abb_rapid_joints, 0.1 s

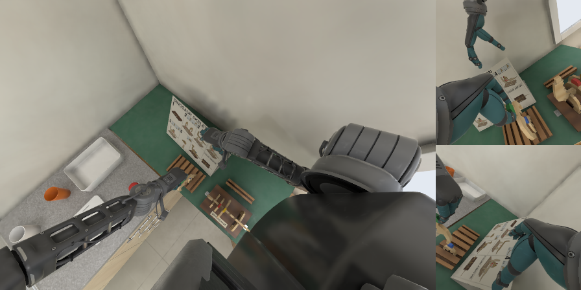R joints -27 10 -13 143 -8 -79 16, 343 -183 337, 0 0 -100, 100 0 0, 96, tips 15 -12 123, 21 106 124, 4 106 125, -13 107 122. L joints 102 18 -146 113 2 -3 80, 354 13 281, 0 -1 -100, -1 100 -1, 9, tips 15 -29 125, 16 -62 126, 7 -45 65, -10 -42 58. Torso joints 752. Base. Camera 193 -40 977, 20 -24 -95, -77 -64 0
T_ROB_R: MoveAbsJ [-27.1,10.0,-13.3,142.8,-7.8,-78.6,16.4], vmax, fine, tool0;
T_ROB_R: g_MoveTo 96.0;
T_ROB_R: Set_thumb [14.9,-12.0,123.1];
T_ROB_R: Set_index [21.1,105.7,124.2];
T_ROB_R: Set_middle [3.9,106.3,125.3];
T_ROB_R: Set_ring [-12.6,106.7,121.6];
T_ROB_L: MoveAbsJ [102.1,18.0,-145.7,112.8,2.3,-3.1,80.3], vmax, fine, tool0;
T_ROB_L: g_MoveTo 9.1;
T_ROB_L: Set_thumb [15.4,-29.2,124.5];
T_ROB_L: Set_index [15.5,-61.7,125.7];
T_ROB_L: Set_middle [6.6,-44.8,64.7];
T_ROB_L: Set_ring [-9.9,-41.9,57.8];
Set_torso [752.0];
Set_base [0.0,0.0,0.0];

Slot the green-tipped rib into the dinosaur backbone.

T_ROB_R: MoveAbsJ [-27.1,10.0,-13.4,142.8,-7.9,-78.7,16.4], vmax, fine, tool0;
T_ROB_L: MoveAbsJ [106.6,17.3,-145.3,122.9,4.9,-9.7,81.4], vmax, fine, tool0;
T_ROB_L: g_MoveTo 0.0;
T_ROB_L: Set_thumb [16.2,-37.7,122.6];
T_ROB_L: Set_index [16.4,-54.4,123.5];
T_ROB_L: Set_middle [6.6,-44.9,64.6];
T_ROB_L: Set_ring [-9.9,-41.6,58.1];
Set_base [-0.1,0.0,0.0];
